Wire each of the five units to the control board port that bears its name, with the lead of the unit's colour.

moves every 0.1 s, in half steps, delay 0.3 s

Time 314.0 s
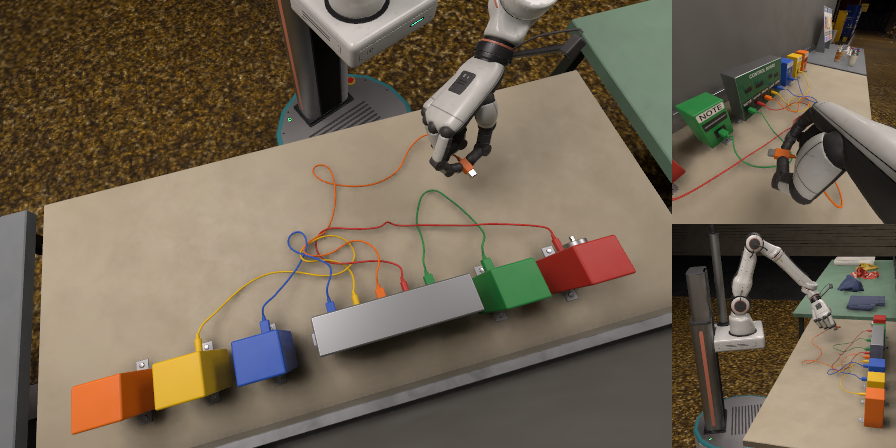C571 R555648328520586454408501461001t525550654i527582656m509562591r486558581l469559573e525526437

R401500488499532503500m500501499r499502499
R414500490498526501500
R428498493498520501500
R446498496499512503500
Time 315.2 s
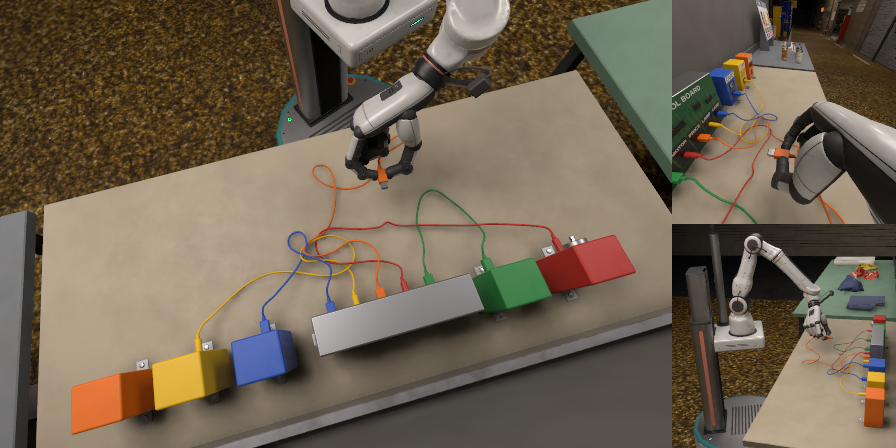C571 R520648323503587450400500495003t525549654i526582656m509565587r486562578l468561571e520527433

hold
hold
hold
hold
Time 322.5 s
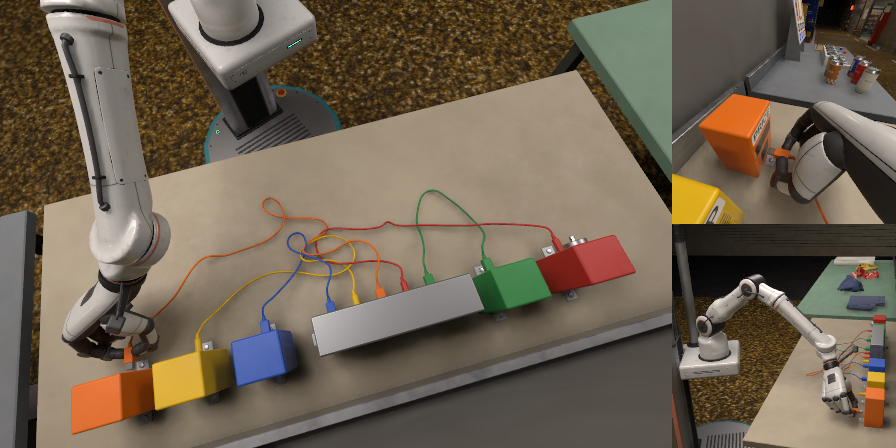C571 R399664241512586451403501478003t526549654i526581656m509565588r486562579l469560571e425558373

R503498493
R503496493
Rt501512495i502488494l500500501
Rt502515493i503485492
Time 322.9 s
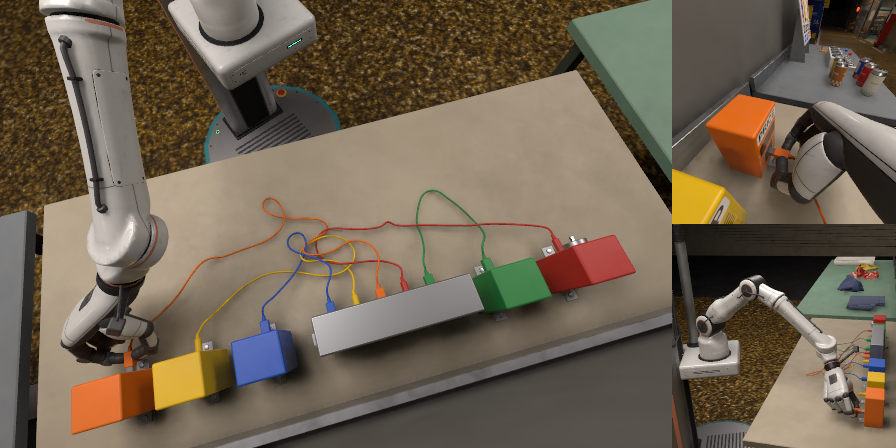C571 R399664239513586451403501476003t526549654i526582656m509565588r486562579l469560572e425559372

R503498501t503518492i504483491
Rt503520490i504480489
R504496495500502500500t503524488i504477486l501500500
R507496489500506500500t503524487i502475484
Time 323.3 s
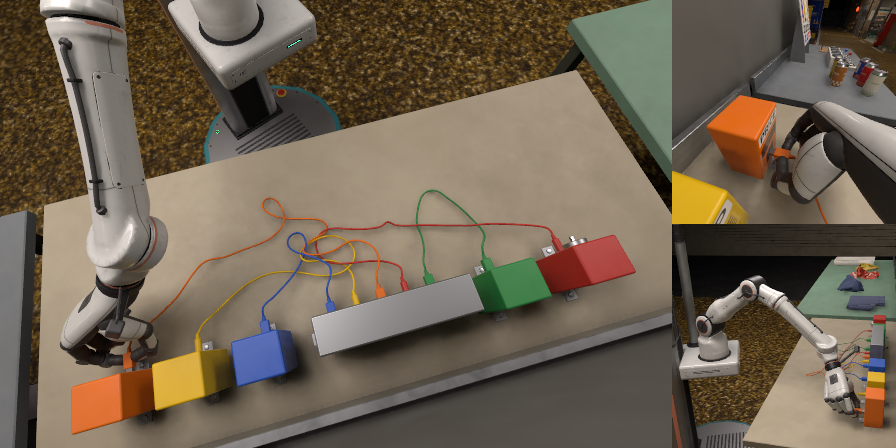C571 R399664238513586451403501476002t526550654i526582656m509565588r486562579l468560572e425560372

R508496486500512500500m500499500
R510496482498512501500
R511494484498512501500
R510494482500510500500
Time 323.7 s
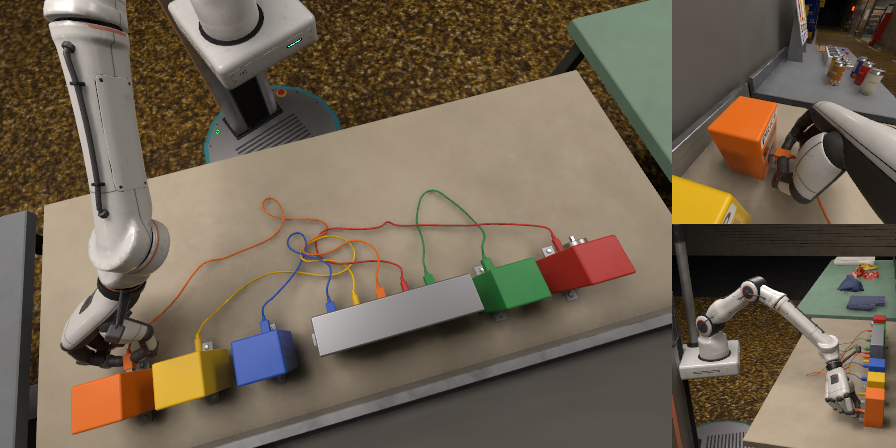C571 R399664237510586450402501481002t524550654i526582656m509565589r486562579l468560572e426562370

R509494480500506500500t504524487i505475485
hold
R508494486
hold
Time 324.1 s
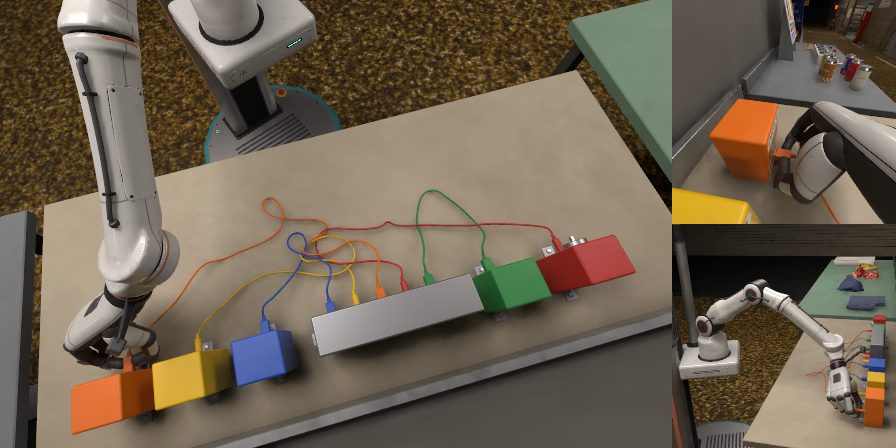C571 R400664236507586449401501489001t522550653i526582656m509564589r486562579l468560572e428565368

hold
R504494495500494500500
R503494501500486500500
R500494504501486502500
R500496504501488502500
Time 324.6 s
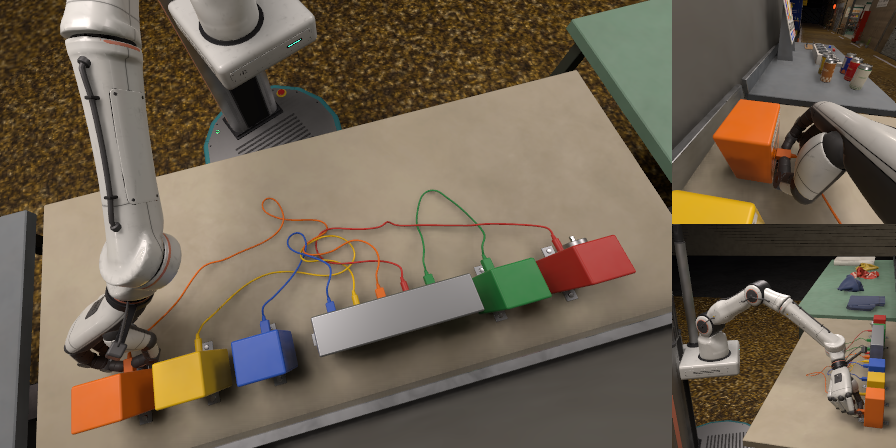C571 R400664235507586449401501489001t522551653i526582657m509564589r486562579l468560572e427564368

R500496504
hold
hold
Rt502513494i502487493
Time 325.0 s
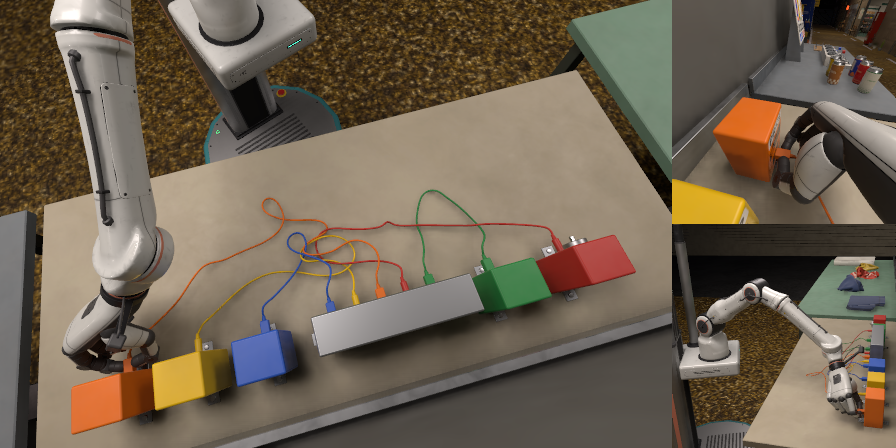C571 R400664236511586450402501481001t524551654i526582657m509564589r486562579l468560572e426562370

Rt499500500i500499500
Rt500499500i500501500
R502496503t500498500i500501500
Rt500498499i500501499
Rt500497499i500502499
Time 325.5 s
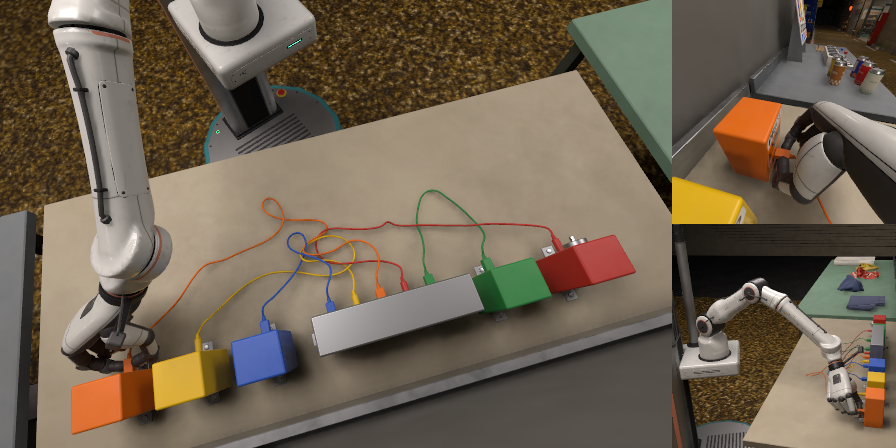C571 R400664236511586450402501480004t524549654i526584657m509564589r486562579l468560572e426562370

Rt500492500i499509499m500499506r500497504l501498504
Rt500492501i498511499m500499508r500498504l500499505
Ri498508500m500501510r500497509l500498505
Ri499502500m500500509r500499505l502496505
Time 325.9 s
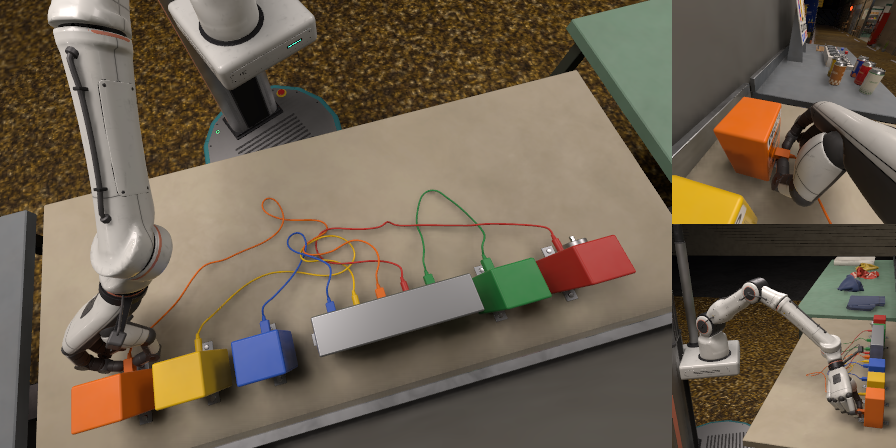C571 R400664236511586451402501480007t524546653i526586657m509564589r486562579l468560572e426562370

Rm500499507l502497505
Rm500498505r500500503l501499506
R499486506i500499500m500499503
R497464511r500500503
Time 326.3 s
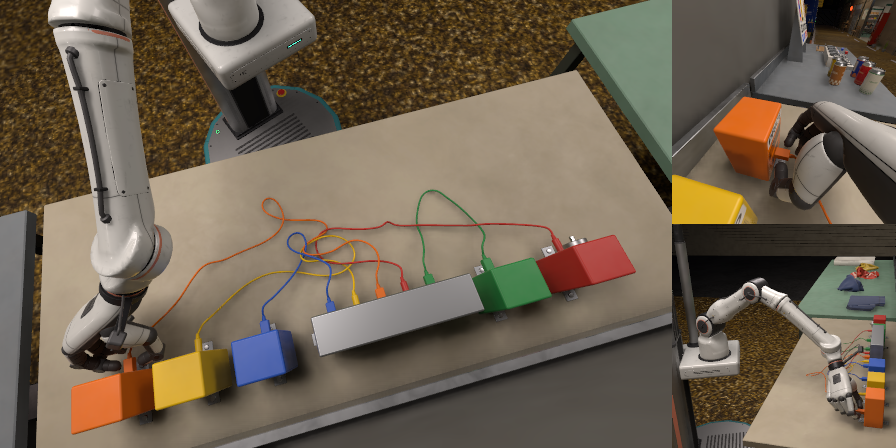C571 R400664236511586451402501480019t524539654i524595656m509563602r486558588l470555580e426562370

R494442525r500500503
R490428544
R486424561500498500500r500499502
R484428569500496500500
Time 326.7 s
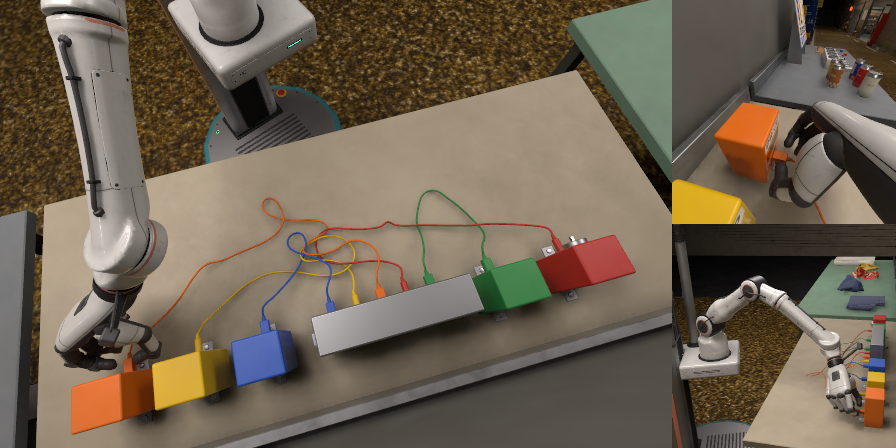C571 R399658238511586450402501480018t524539654i524594656m509562605r486558591l469556584e426557374

R481432573503496501500r500499501
R480434574503496501500
R481436573
R482438574503496501500
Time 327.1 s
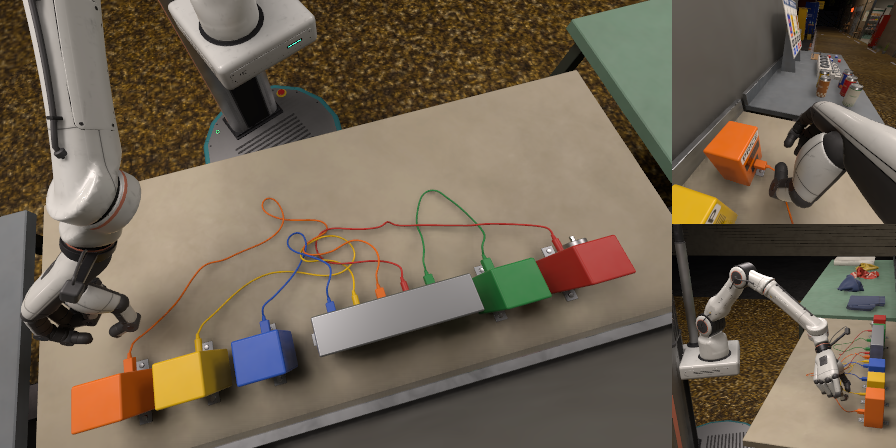C571 R396644250512586450402500478018t524539654i524594656m509562605r486557593l470556584e425546384

R482440570
R482446563502498499500
R488460550502498499500
R492470536
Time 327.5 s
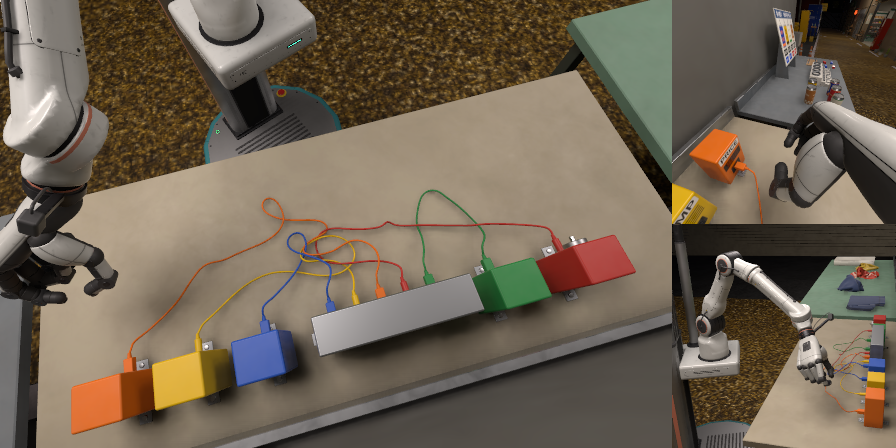C571 R392630266512586451403500476018t524539654i524594656m509562605r486557594l470556584e424534401

R495482522
hold
hold
hold
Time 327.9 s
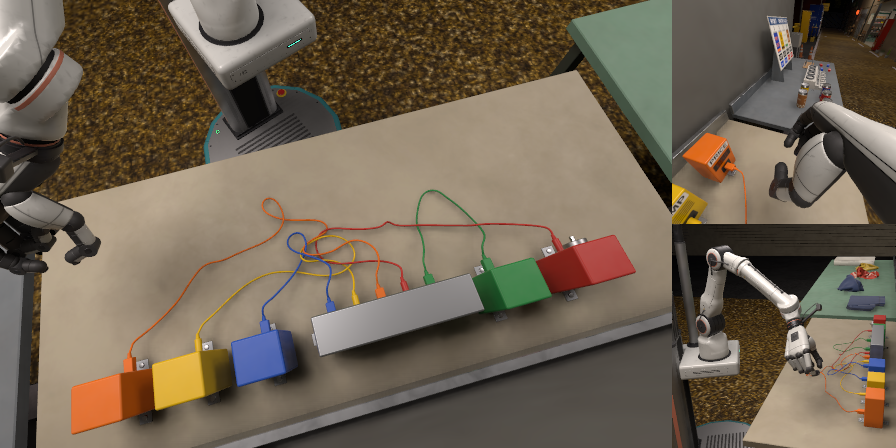C571 R389622276513586451403500475018t524539654i524594656m509562605r486557594l470556584e424528414

R501498502
hold
hold
hold
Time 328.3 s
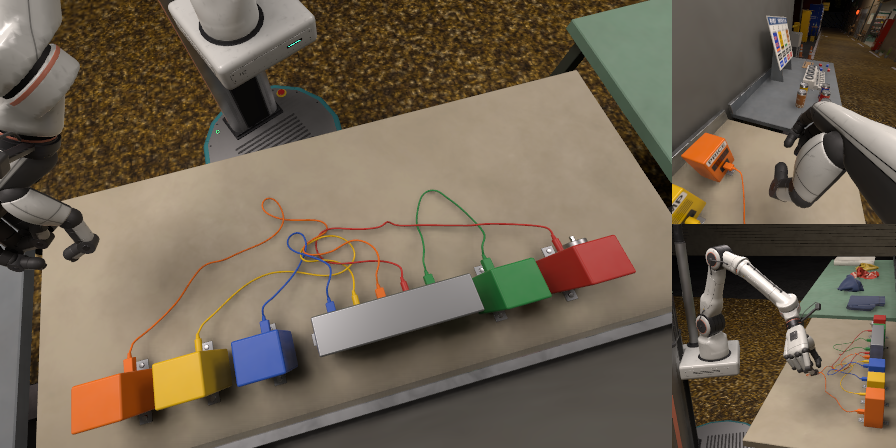C571 R389622276513586451403500475018t524539654i524594656m509562605r486557594l470556584e424528414

hold
hold
hold
hold
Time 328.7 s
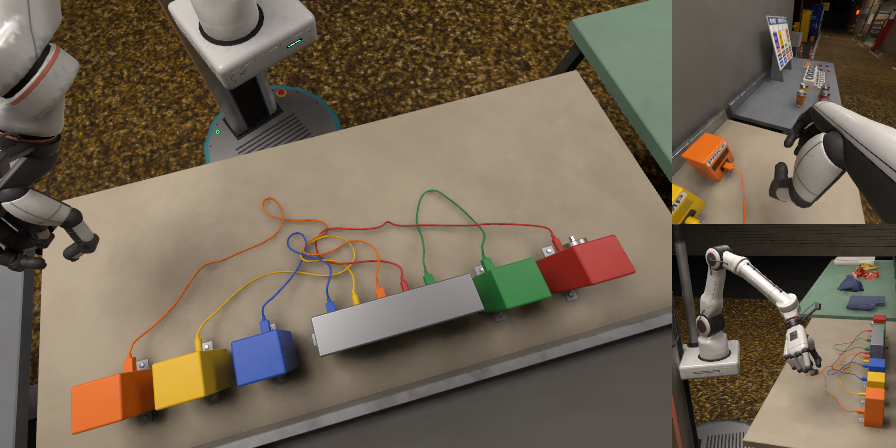C571 R389622276513587452403500475018t524539654i524594656m509562605r486557594l470556584e424528414

hold
hold
hold
hold
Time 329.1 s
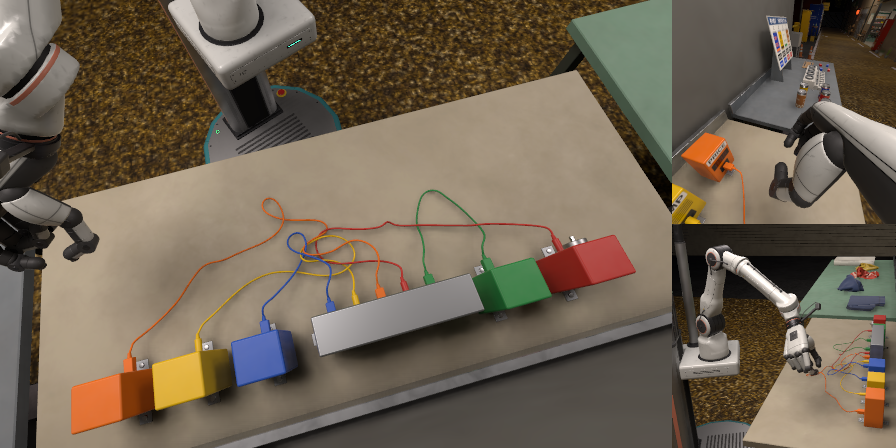C571 R389622276513587452403500475018t524539654i524594656m509562605r486557594l470556584e424528414

done
